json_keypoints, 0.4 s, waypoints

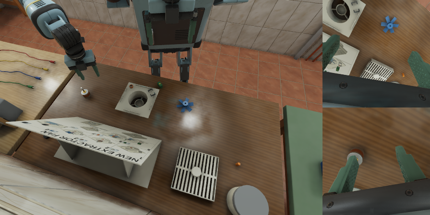R 274 -402 105, 0 -2 -100, -26 97 -2, 60. L 363 -29 349, 0 0 -100, 0 100 0, 110. Base. Camera 787 -61 668, -49 -1 -87, 3 100 -3
{"right": {"points": [273.7, -399.3, 224.9, 284.1, -440.4, 105.7, 263.2, -363.0, 104.2]}, "left": {"points": [363.3, -29.4, 468.6, 363.4, 35.7, 348.6, 363.4, -94.3, 348.5]}, "base": [0.0, 0.0, 0.000]}

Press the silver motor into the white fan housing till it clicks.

{"right": {"points": [288.8, -427.1, 227.9, 295.2, -468.9, 108.7, 281.8, -389.9, 107.2]}, "left": {"points": [363.3, -29.3, 469.3, 363.3, 35.7, 349.3, 363.3, -94.3, 349.3]}}
